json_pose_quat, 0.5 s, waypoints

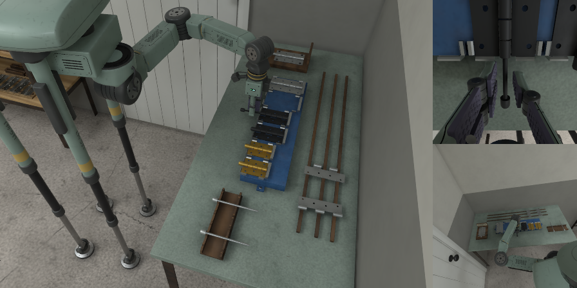R 642 149 49, 0 0 -100, -15 -99 0, 20. Base. Camera 655 -766 869, -11 66 -75, 99 16 0
{"arm": {"position": [0.642, 0.149, 0.049], "rotation": [0.001, -0.997, 0.075, 0.001], "gripper": 0.020}, "base": [0.000, 0.000, 0.000]}

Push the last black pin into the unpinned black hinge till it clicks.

{"arm": {"position": [0.579, 0.158, 0.047], "rotation": [0.000, -0.997, 0.075, 0.000]}}
